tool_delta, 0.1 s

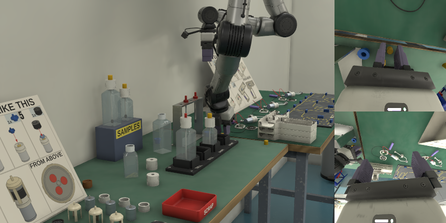R 167 197 1950, 0 100 0, 15 0 99, 94. L 203 457 1707, 16 94 30, 88 0 -48, 24. Base. Camera 479, 0 21 98, 100 2 0

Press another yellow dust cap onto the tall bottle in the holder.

L500500500500500500476 B500500500
